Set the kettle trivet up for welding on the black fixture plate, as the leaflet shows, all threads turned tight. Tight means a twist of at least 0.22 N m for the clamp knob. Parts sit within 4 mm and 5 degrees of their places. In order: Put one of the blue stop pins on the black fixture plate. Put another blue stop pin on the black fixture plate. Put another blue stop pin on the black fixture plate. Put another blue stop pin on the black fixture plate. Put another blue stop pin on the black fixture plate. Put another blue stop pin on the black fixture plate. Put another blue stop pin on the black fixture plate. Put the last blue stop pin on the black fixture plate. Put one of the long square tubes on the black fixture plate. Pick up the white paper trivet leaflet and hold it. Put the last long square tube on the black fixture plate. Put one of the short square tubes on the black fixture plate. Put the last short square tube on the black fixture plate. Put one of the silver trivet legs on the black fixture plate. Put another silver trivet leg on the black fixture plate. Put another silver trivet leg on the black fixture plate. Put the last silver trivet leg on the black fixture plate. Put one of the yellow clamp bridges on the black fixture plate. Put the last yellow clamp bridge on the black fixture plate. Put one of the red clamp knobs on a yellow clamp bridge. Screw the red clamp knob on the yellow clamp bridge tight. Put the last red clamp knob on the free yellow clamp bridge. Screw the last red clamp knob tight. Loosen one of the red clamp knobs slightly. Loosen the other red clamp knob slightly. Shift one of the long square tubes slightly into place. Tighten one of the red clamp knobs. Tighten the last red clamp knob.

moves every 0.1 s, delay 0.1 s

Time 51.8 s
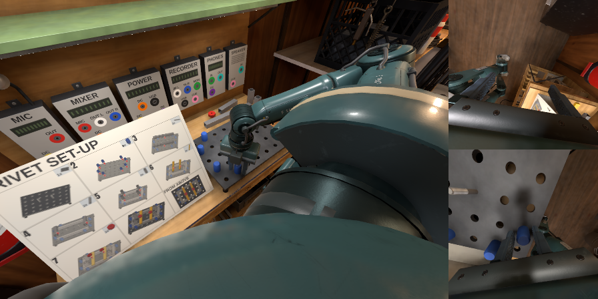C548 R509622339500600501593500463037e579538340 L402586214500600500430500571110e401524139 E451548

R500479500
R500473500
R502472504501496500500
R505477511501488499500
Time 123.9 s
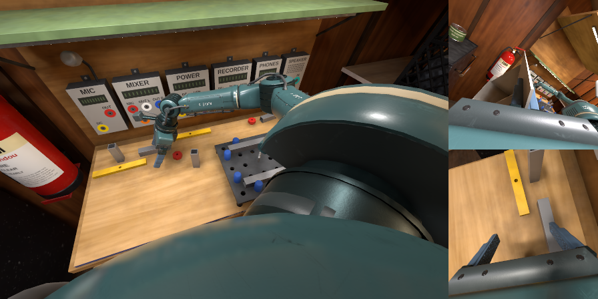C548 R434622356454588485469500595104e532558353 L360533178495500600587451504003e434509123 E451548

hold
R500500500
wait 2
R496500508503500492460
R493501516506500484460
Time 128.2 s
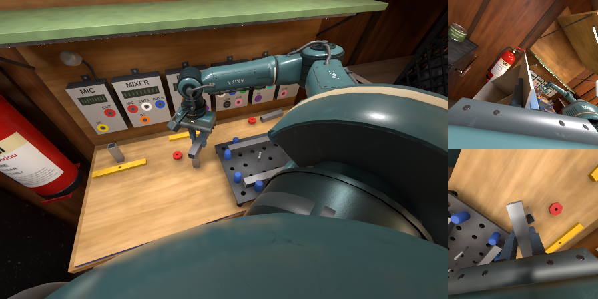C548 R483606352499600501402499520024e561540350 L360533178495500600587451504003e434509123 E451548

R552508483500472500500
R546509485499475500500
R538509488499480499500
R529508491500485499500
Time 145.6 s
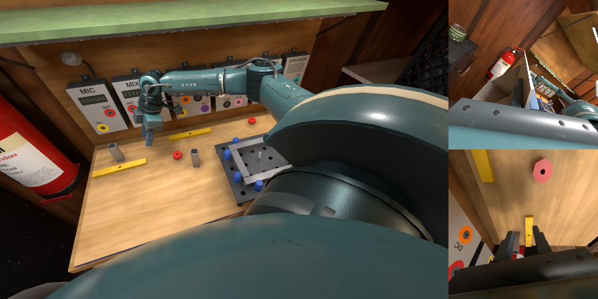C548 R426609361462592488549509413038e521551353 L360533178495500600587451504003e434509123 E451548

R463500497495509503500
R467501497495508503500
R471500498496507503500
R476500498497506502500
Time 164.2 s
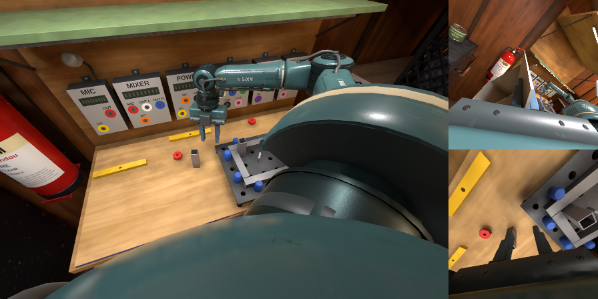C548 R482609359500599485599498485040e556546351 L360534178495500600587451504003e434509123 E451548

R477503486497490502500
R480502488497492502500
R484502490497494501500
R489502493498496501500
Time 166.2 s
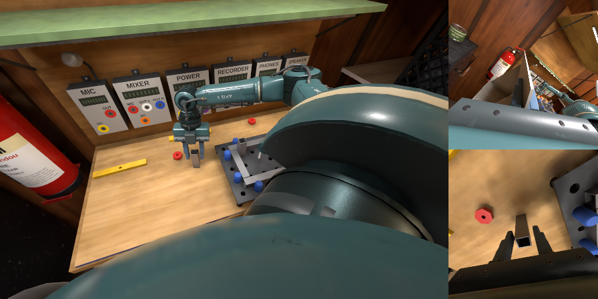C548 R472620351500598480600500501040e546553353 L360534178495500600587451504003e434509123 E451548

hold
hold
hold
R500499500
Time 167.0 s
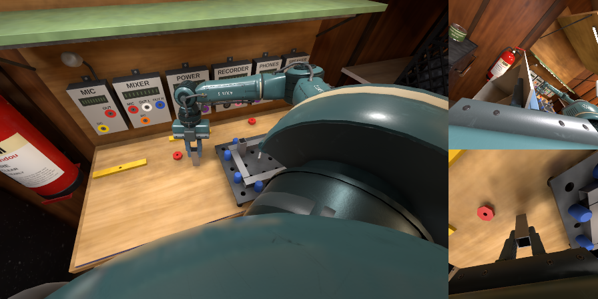C548 R473616350500598480600500502025e546552353 L360534178495500600587451504003e434509123 E451548

R532473490499494501500
R538473487499493501500
R543475485499492501500
R546478483499491500500
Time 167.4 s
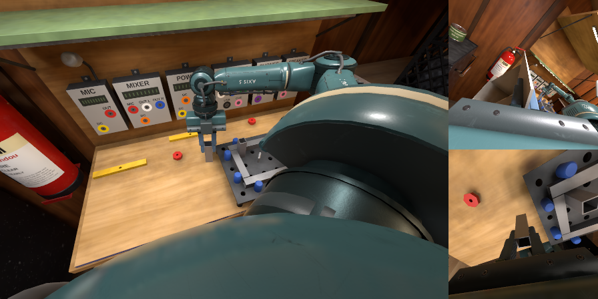C548 R487604346500598480599502511025e560545350 L360534178495500600587451504003e434509123 E451548

R548483483499491500500
R547488484499492500500
R544496485500492499500
R540505486500493499500
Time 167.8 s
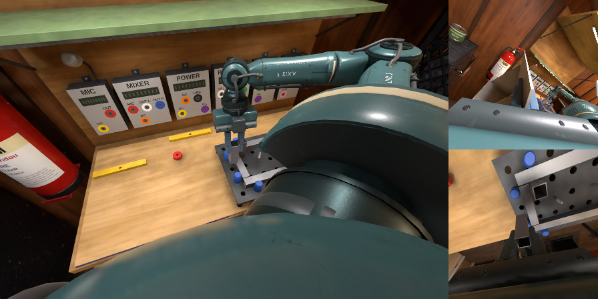C548 R510598338503598480597502525025e582535337 L360534178495500600587451504003e434509123 E451548

R534514488500494499500e523489478
R526518491501496499500
R514512496501498499500
R505504499
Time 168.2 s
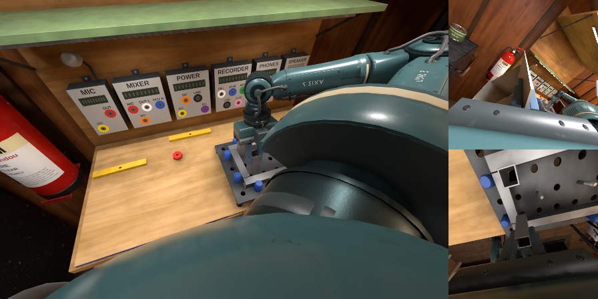C548 R521604334506598481595501531025e590531330 L360533178495500600587451504003e434509123 E451548

hold
hold
hold
R500506500
R500513500
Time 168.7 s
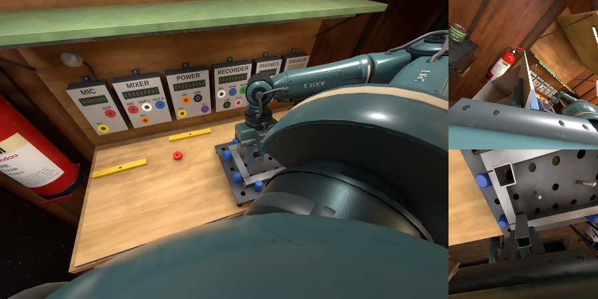C548 R521604334506598481595500531025e590531330 L360534178495500600587451504003e434509123 E451548

R500517500
R500518500
R500512500
R500505500
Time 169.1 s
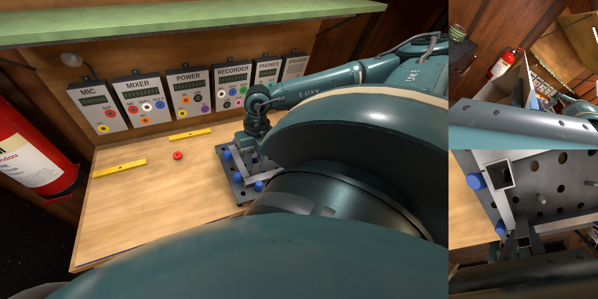C548 R521612334506598481595500531025e588532332 L360534178495500600587451504003e434509123 E451548

hold
hold
hold
R500500500
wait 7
R500500500500500500515
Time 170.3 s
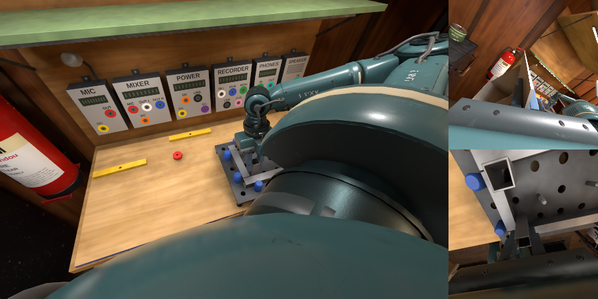C548 R521612334506598481595500531025e588532332 L360534178495500600587451504003e434509123 E451548

hold
hold
hold
hold
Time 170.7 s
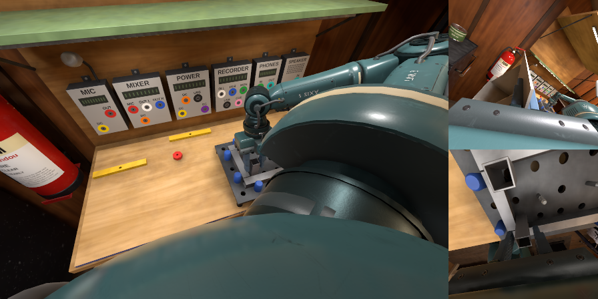C548 R521612334506598481595500531040e588532332 L360534178495500600587451504003e434509123 E451548

R500498500
R498496505501500500500
R493492521504500501500
R490490535506500501500
R495490535506500500500
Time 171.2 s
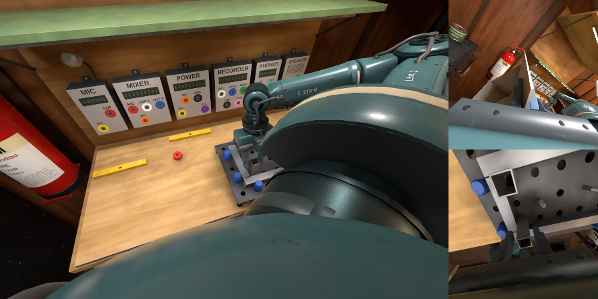C548 R520610338506598484595500531040e587532333 L360534178495500600587451504003e434509123 E451548

R503490527506499500500
R512491518506499500500
R518492511505500500500
R523492509504500500500
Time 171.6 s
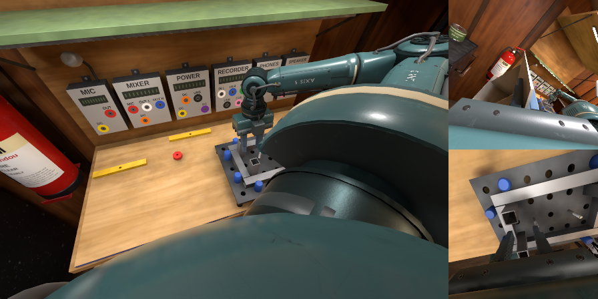C548 R521605350506600492595497532040e588532332 L360534178495500600587451504003e434509123 E451548

R525493510505501500500
R526494515506502500500
R527495520506503501500e512492481
R527495525506504501500e512496482
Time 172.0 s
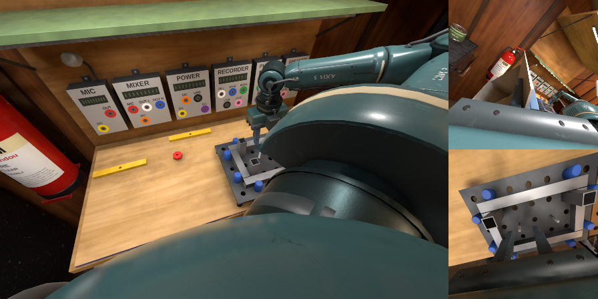C548 R533602357505600501595495530040e596526322 L360534178495500600587451504003e434509123 E451548

R527496529507504501500
R528498532508504501500
R528499533508504501500
R528500534508504501500
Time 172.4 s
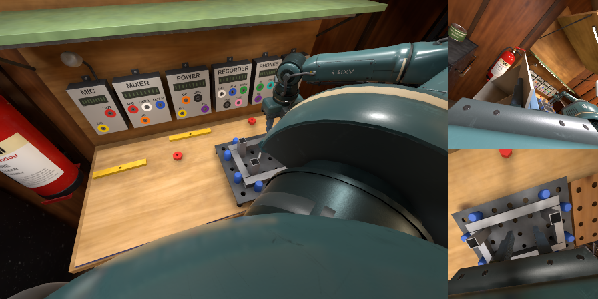C548 R544600368504599510597494524040e598524317 L360534178495500600587451504003e434509123 E451548

R528501535508504501500
R528503535508504502500
R528504535508503502500e502505498
R528505535508503502500
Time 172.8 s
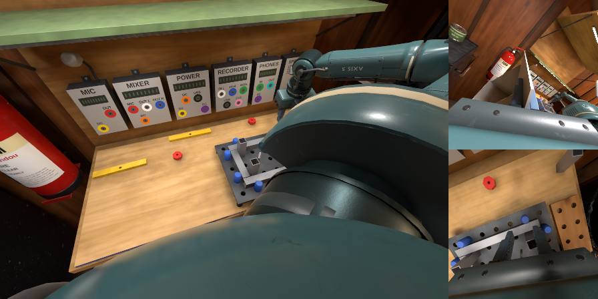C548 R556601383503598521598494517040e599523315 L360534178495500600587451504003e434509123 E451548

R527506534507502502500
R526507533507502502500
R526507532507502502500
R525507530507502502500
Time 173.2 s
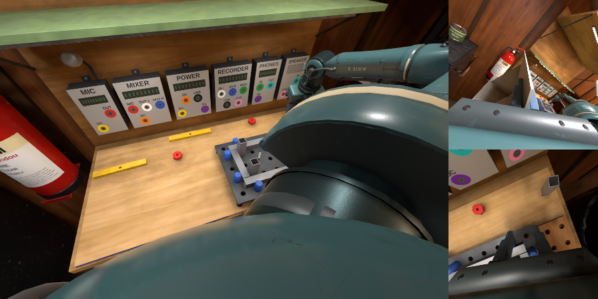C548 R568604398500595532599495513040e599526317 L360533178495500600587451504003e434509123 E451548

R524507528507502502500
R523507527506501503500
R521507525505501502500
R519506522505501502500e496511507
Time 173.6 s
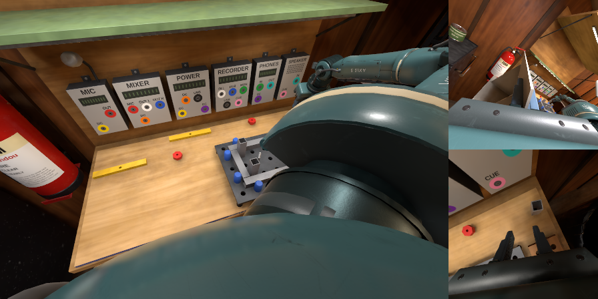C548 R580607413497591541599498510040e596529322 L360533178495500600587451504003e434509123 E451548

R516505518505501502500
R513504515504500501500
R510504511503500500500
R505502506
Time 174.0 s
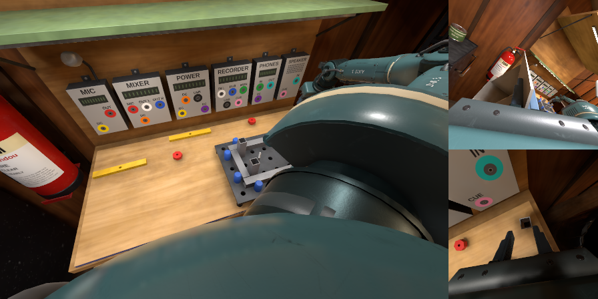C548 R586609420496588547600500509040e595532324 L360533178495500600587451504003e434509123 E451548

hold
hold
hold
hold
R500502499
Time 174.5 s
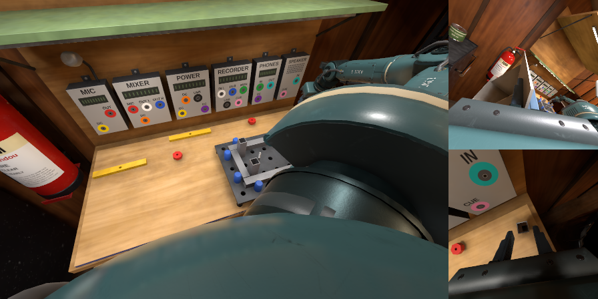C548 R587609421496588548600500509040e594533325 L360533178495500600587451504003e434509123 E451548

R500504499
R500507501
R500509504
R499512507
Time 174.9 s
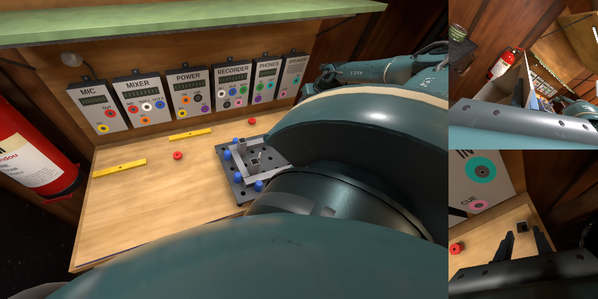C548 R587611421496588548600500509040e594533326 L360533178495500600587451504003e434509123 E451548

R498515509
R499515508
R500513507
R500508505
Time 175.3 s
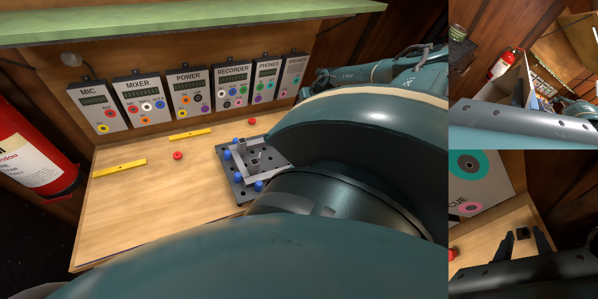C548 R587618425496588548600500509040e589536331 L360533178495500600587451504003e434509123 E451548

R500504502500499501460
R500502500
R500501500500500500500
hold
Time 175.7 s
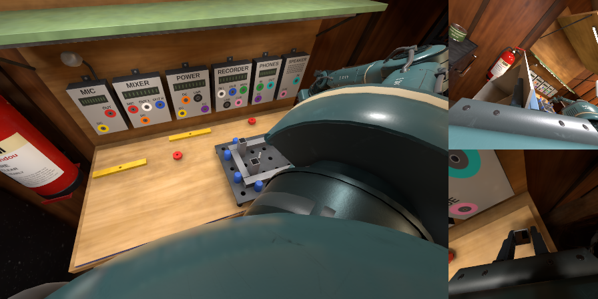C548 R587619426495588548600501510025e588536333 L360533178495500600587451504003e434509123 E451548

R500499500
R500493500
R500485498499501500500
R497481488498507501500
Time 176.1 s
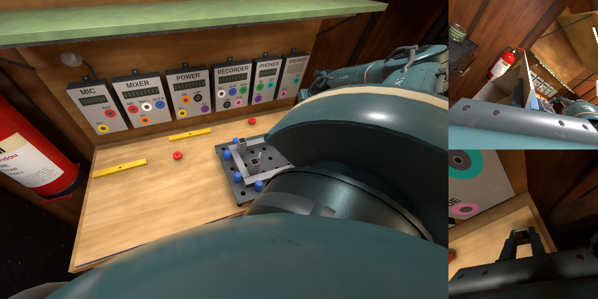C548 R587618426495588548600500510025e589535331 L360533178495500600587451504003e434509123 E451548

R493480478497513501500
R490479472496517501500e517487478
R489480469496520501500e514487480
R489483471498520501500e511489483
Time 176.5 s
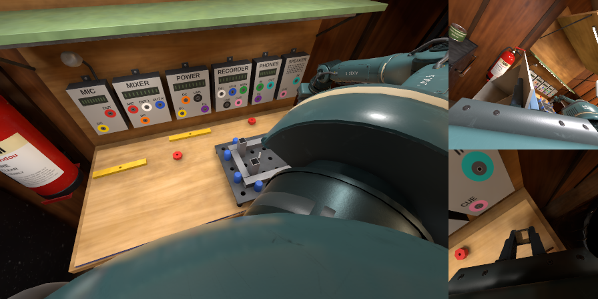C548 R584610417502590544600501493025e594531324 L360534178495500600587451505003e434509123 E451548

R491487475498516500500e508491486
R495492486498509500500e503496495
R499498496499504500500e501500498
Re500501500
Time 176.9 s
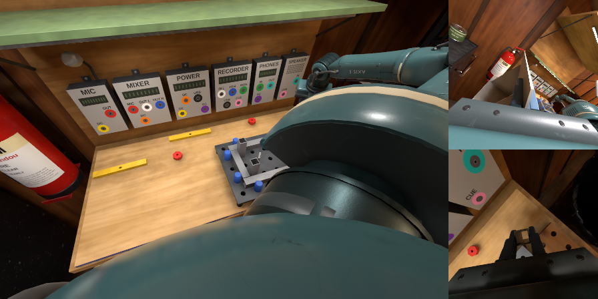C548 R581604407512591540595500470025e598527319 L360534178495500600587451504003e434509123 E451548

hold
hold
B502504495
B506512486
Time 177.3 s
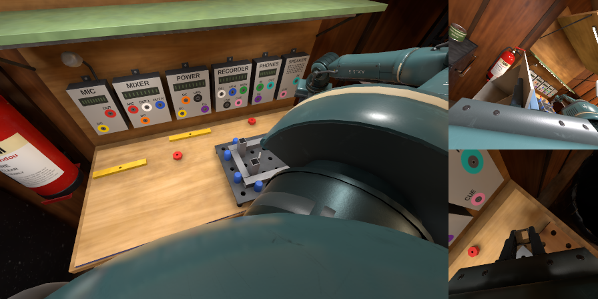C548 R580604407512591540595501469025e598527319 L360534178495500600587451504003e434509123 E451548

B510520477
R498498499 B512525471
B514529467
B515530465
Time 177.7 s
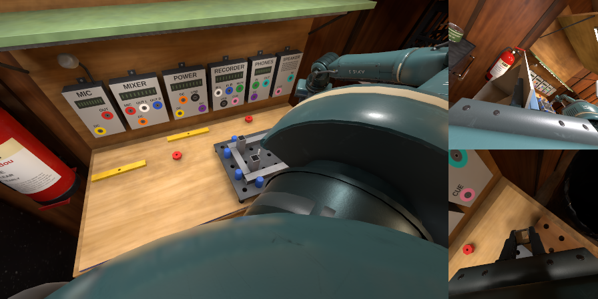C548 R580604407512591540595501469025e598528319 L360534178495500600587451505003e434509123 E451548

B514528467
B512523472
B509517479
B505510488
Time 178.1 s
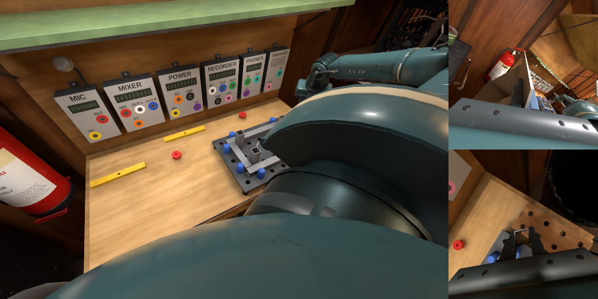C548 R581604407512591540595501469025e598527319 L360534178495500600587451504003e434509123 E451548

hold
hold
hold
hold
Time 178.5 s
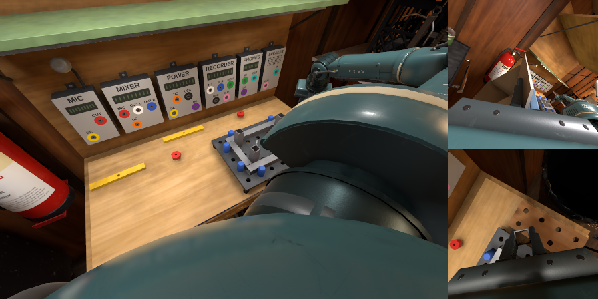C548 R580604407512591540595501469025e598527319 L360533178495500600587451504003e434509123 E451548

hold
hold
hold
R495496484499508500500
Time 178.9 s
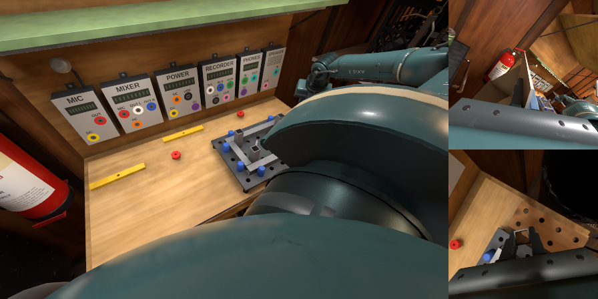C548 R580604407512591540595501469025e598527319 L360534178495500600587451504003e434509123 E451548

R488492468498517500500
R481491458499524500500 L500500499
R476493455500528500500e504496492
R477496455502530499500e501500498
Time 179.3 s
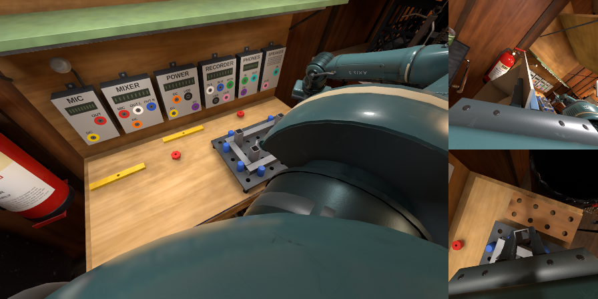C548 R574601393522591534583500444025e600524314 L360534178495500600587451505003e434509123 E451548

R480499457503530498500e499501502
R489505462503526496500
R498510470502520495500
R501508482501511497500
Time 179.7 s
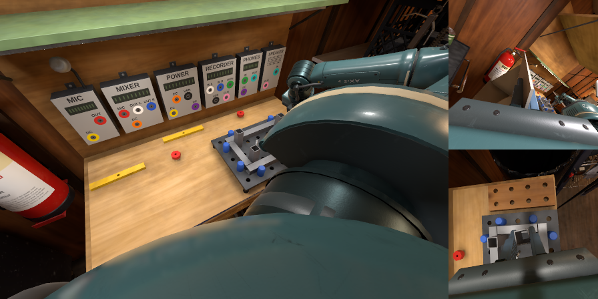C548 R567601377537589527557501418025e599524315 L360534178495500600587451504003e434509123 E451548

hold
hold
hold
hold
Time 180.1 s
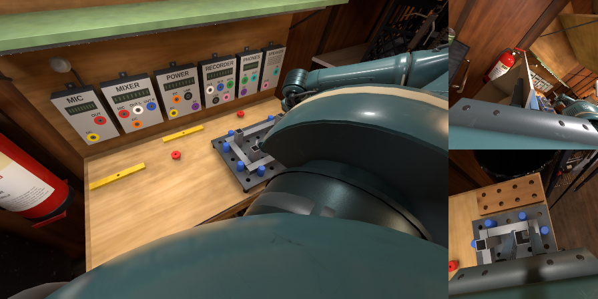C548 R567603373541588524549500413025e599524316 L360533177495500600587451504003e434509123 E451548

R499501500500501499500
R498502500
R498507500
R500512500
